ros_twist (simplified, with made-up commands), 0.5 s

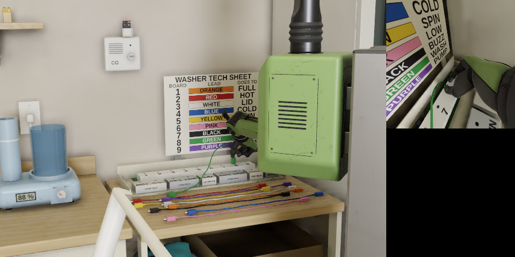R 523 -741 73, 57 -25 -78, -49 -87 -8, 5, tips 16 33 124, 17 62 124, 6 45 63, -10 43 56. Base. Camera -248 1024 542, 47 -86 -19, -88 -47 -1

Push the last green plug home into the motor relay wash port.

twist: {linear: {x: -0.075, y: 0.030, z: 0.130}, angular: {x: -0.14, y: -0.04, z: -0.37}}
gripper: {position: 0.010}
thumb: {thumb_x: -0.002, thumb_y: -0.006, thumb_z: 0.002}
index: {index_x: -0.002, index_y: 0.001, index_z: 0.002}
middle: {middle_x: 0.000, middle_y: -0.005, middle_z: 0.014}
ring: {ring_x: 0.000, ring_y: -0.003, ring_z: 0.017}
cmd_vel: {linear: {x: 0.000, y: 0.000}, angular: {z: 0.000}}
